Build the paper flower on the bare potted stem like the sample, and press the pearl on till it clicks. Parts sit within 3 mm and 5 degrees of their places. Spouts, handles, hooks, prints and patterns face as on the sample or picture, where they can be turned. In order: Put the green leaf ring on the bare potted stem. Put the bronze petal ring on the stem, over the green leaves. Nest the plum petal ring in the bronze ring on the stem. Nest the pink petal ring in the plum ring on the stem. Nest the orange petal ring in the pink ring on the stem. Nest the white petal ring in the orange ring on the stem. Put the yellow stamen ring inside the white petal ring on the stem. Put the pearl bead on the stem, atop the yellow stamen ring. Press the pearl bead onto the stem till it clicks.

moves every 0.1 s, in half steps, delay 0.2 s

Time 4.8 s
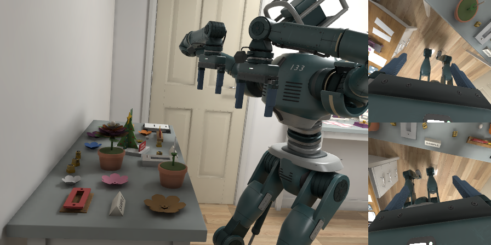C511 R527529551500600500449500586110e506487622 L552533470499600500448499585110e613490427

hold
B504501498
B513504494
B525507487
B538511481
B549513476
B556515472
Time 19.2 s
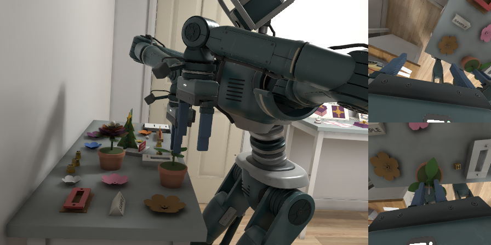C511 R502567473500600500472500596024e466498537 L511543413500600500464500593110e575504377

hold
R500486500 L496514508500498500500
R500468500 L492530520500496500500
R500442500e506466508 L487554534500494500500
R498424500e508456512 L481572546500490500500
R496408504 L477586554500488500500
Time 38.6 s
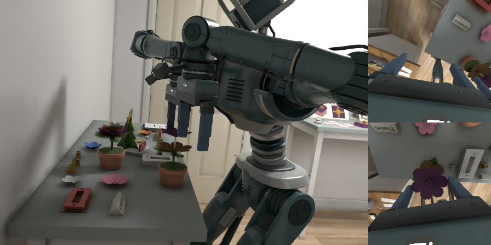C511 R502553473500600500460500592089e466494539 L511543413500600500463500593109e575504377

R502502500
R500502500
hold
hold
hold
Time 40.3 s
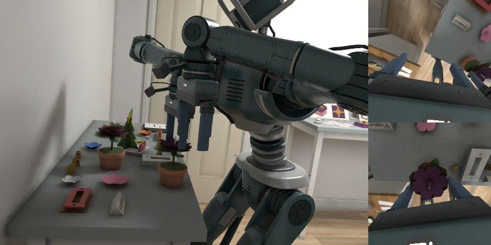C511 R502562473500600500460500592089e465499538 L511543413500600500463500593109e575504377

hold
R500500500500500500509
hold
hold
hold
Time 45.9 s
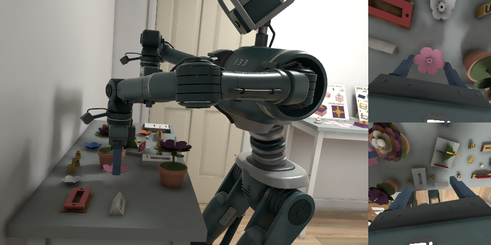C511 R473543527500600500473500596098e472497602 L463576463500600500480500598076e513509407

L562416517500524498500
L580434519500522500500
L592450524500522500500
L596466524500520498500e520472486
L594474526500518498500
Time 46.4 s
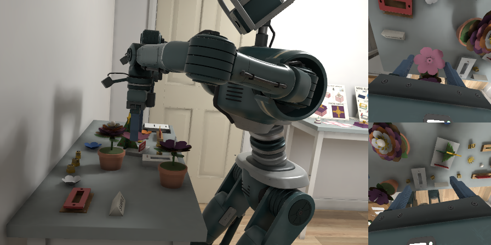C511 R473543527500600500473500596098e472497602 L479554467499600500499500600076e518499402

L580484521500512498500
L562492515500508498500
L538500509
L520504506
L508506504
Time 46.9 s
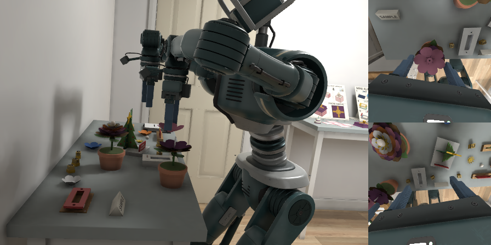C511 R473543527500600500473500596098e472497602 L500549473500600499512501599076e521495401

L502506502
hold
L500502500
L500502500
hold
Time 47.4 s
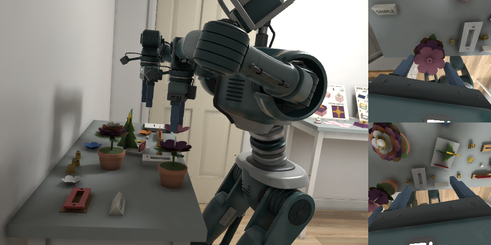C511 R473543527500600500473500596098e472497602 L501550473500600500512500599076e521496401

hold
hold
L500508500
L502514500
L502516500
L500516500
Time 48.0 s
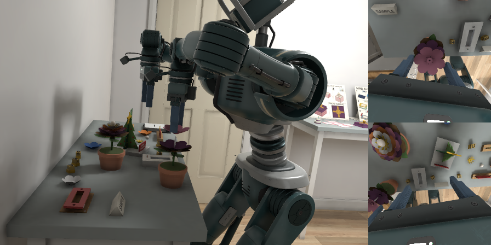C511 R473543527500600500473500596098e472497602 L501551473500600500512500599076e520497401

L500518500
L502520500
L500522500
L500522500502500500500
L500522500
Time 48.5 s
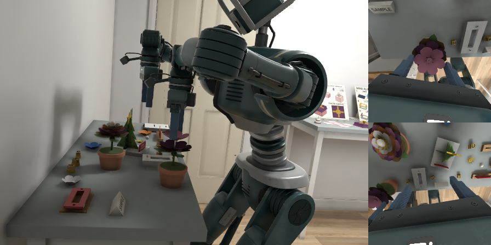C511 R473543527500600500473500596098e472497602 L502556473500600500512500599076e520499400

L500518500
hold
hold
hold
L500500500500500500509
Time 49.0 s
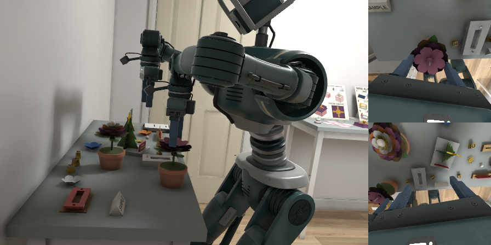C511 R473543527500600500473500596098e472497602 L501560473500600500512500599076e520502400

hold
hold
hold
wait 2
R498506514500502500471 L500486500
R495514534500504500500 L502472494
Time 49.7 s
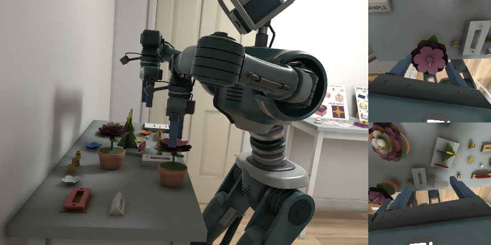C511 R473543527500600500473500596098e472497602 L501560473500600500512500599085e520502400

R493524560500508500500 L504464472500496500500e528476480
R493532578500512500500 L509462446500490500500
R490538592500516500500 L511466422500482500500
R490542600500518500500 L516472408498478500500
R490542602502518500500 L516476404498474500500
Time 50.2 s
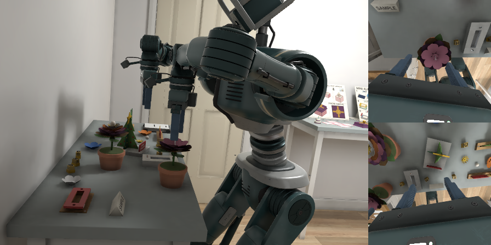C511 R471549541500600499480500598069e483504618 L503552465500600501507499600085e530498392

R488542602502520500500 L516480402498472500500
R488542602502522500500 L516484402498472500500
R488542602500522500500 L516486402500472500500
R488542602500520500500 L514486402500472500500e592512478
R486542604502520500500 L516486402498474498500e586510483
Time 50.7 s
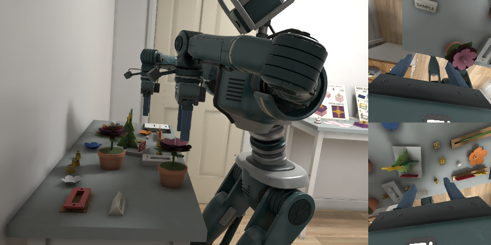C511 R468560569500600500498500600069e508512635 L507547440500600500483500598085e556501380

R486542602502520500500e576512519 L513488412498478500500
R488544602502520500500e566514513 L511490424498484500500
R488544596500516500500 L507492444
R489542586500512500500 L505494466
R491536568502508500500 L502498484
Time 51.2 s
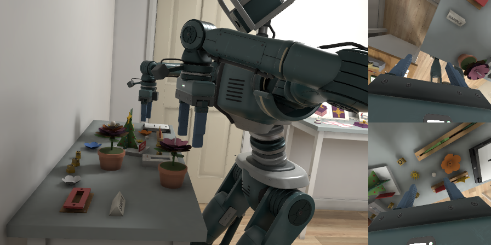C511 R465572596500600500517500599069e527516640 L511543416500600500464499593085e574505377

R495528548502506500500
R498518526
R498512510
R498508502
R500504500
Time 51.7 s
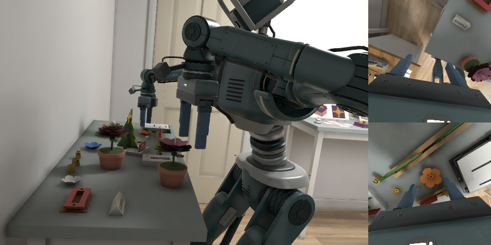C511 R463580610500600500523500597069e531515640 L511543413500600500464500593085e575505377

hold
hold
hold
R500512498
R502526498
R502534500500502500500
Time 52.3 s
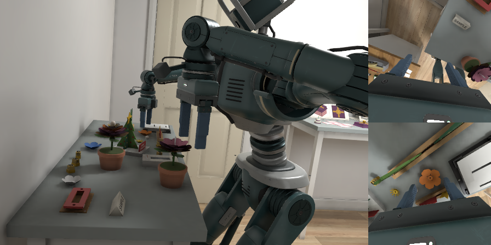C511 R463581610500600500523500597069e531515640 L511543413500600500464500593085e575505377

R502534500
R502526500
R500516500e502504500
R500508500e500506500
hold
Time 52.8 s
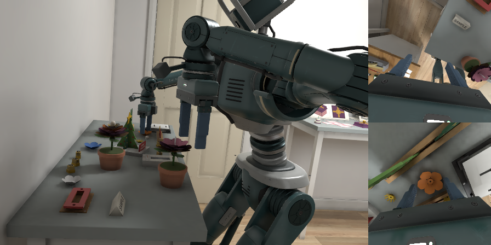C511 R463589610500600500524500597069e529515640 L511543413500600500464500593085e575505377

hold
hold
R500500500500500500497
R500500500500500500496
hold
R500500500500500500497
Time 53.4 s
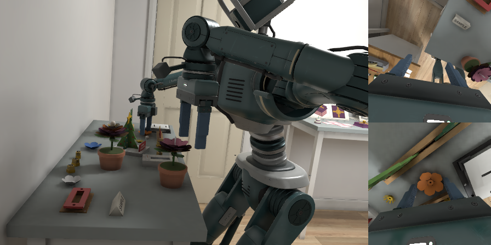C511 R463589610500600500524500597065e529515640 L511543413500600500464500593085e575505377

hold
R500500500500500500497
hold
hold
R500486500
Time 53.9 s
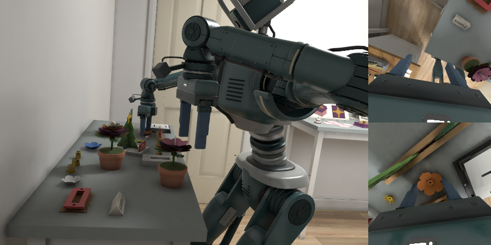C511 R463589610500600500524500597060e529515640 L511543413500600500464500593085e575505377

R500470498
R502452486
R506438472500502500500
R513432450
R519436430500504500500
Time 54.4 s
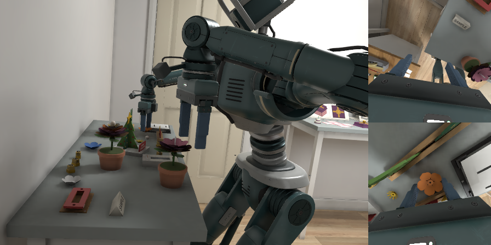C511 R464582608500600500524500597059e531515640 L511543413500600500464500593085e575505377

R523446414e474506498
R526458404498504500500
R528470402498504500500
R530476398500504500500
R530480398500504498500
